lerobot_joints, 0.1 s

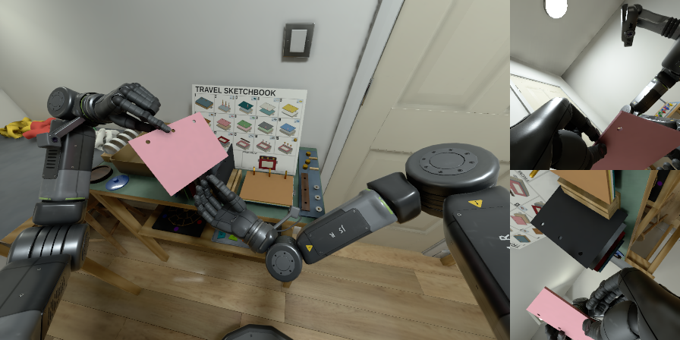R joints 104 15 -124 123 -45 -66 -50, 430 128 977, 36 56 74, 39 63 -67, 13, tips 15 33 125, 22 61 126, 4 60 125, -12 61 122, -28 63 109. L joints 65 38 -9 80 139 -94 -59, 475 218 1086, -2 -85 -52, 26 50 -83, 0, tips 17 -40 124, 19 -53 126, 7 -45 63, -10 -43 56, -22 -42 51. Torso joints 175. Base. Head 4 33. Camera 171 7 1261, 73 6 -68, 7 -100 -1
{"right_j1.pos": 104.0, "right_j2.pos": 14.8, "right_j3.pos": -123.7, "right_j4.pos": 123.1, "right_j5.pos": -45.5, "right_j6.pos": -65.7, "right_j7.pos": -50.3, "right_grip.pos": 13, "right_thumb_x.pos": 15.1, "right_thumb_y.pos": 33.2, "right_thumb_z.pos": 124.6, "right_index_x.pos": 21.6, "right_index_y.pos": 61.2, "right_index_z.pos": 125.8, "right_middle_x.pos": 4.1, "right_middle_y.pos": 60.4, "right_middle_z.pos": 125.4, "right_ring_x.pos": -12.2, "right_ring_y.pos": 61.2, "right_ring_z.pos": 121.8, "right_little_x.pos": -27.6, "right_little_y.pos": 63.0, "right_little_z.pos": 108.7, "left_j1.pos": 65.5, "left_j2.pos": 38.4, "left_j3.pos": -8.7, "left_j4.pos": 80.3, "left_j5.pos": 139.2, "left_j6.pos": -93.5, "left_j7.pos": -59.3, "left_grip.pos": 0, "left_thumb_x.pos": 17.4, "left_thumb_y.pos": -40.3, "left_thumb_z.pos": 124.1, "left_index_x.pos": 18.8, "left_index_y.pos": -52.9, "left_index_z.pos": 126.2, "left_middle_x.pos": 6.7, "left_middle_y.pos": -44.7, "left_middle_z.pos": 63.1, "left_ring_x.pos": -9.8, "left_ring_y.pos": -43.1, "left_ring_z.pos": 56.0, "left_little_x.pos": -21.9, "left_little_y.pos": -42.0, "left_little_z.pos": 51.0, "t1.pos": 174.8, "forward.pos": 0.0, "left.pos": 0.0, "turn_left.pos": 0.0, "pan.pos": 3.9, "tilt.pos": 32.7}

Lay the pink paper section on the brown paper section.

{"right_j1.pos": 102.8, "right_j2.pos": 12.5, "right_j3.pos": -121.4, "right_j4.pos": 120.2, "right_j5.pos": -45.5, "right_j6.pos": -66.0, "right_j7.pos": -50.2, "right_grip.pos": 13, "right_thumb_x.pos": 15.1, "right_thumb_y.pos": 33.2, "right_thumb_z.pos": 124.6, "right_index_x.pos": 21.5, "right_index_y.pos": 61.0, "right_index_z.pos": 125.7, "right_middle_x.pos": 4.1, "right_middle_y.pos": 60.4, "right_middle_z.pos": 125.4, "right_ring_x.pos": -12.2, "right_ring_y.pos": 60.5, "right_ring_z.pos": 121.8, "right_little_x.pos": -27.6, "right_little_y.pos": 63.1, "right_little_z.pos": 108.7, "left_j1.pos": 65.5, "left_j2.pos": 38.4, "left_j3.pos": -8.7, "left_j4.pos": 80.4, "left_j5.pos": 139.2, "left_j6.pos": -93.4, "left_j7.pos": -59.2, "left_grip.pos": 0, "left_thumb_x.pos": 20.1, "left_thumb_y.pos": -56.5, "left_thumb_z.pos": 117.1, "left_index_x.pos": 19.4, "left_index_y.pos": -35.7, "left_index_z.pos": 119.1, "left_middle_x.pos": 6.7, "left_middle_y.pos": -44.2, "left_middle_z.pos": 63.8, "left_ring_x.pos": -10.0, "left_ring_y.pos": -42.9, "left_ring_z.pos": 55.9, "left_little_x.pos": -21.4, "left_little_y.pos": -41.6, "left_little_z.pos": 51.2, "t1.pos": 174.6, "forward.pos": 0.0, "left.pos": 0.1, "turn_left.pos": 0.0, "pan.pos": 3.9, "tilt.pos": 32.7}
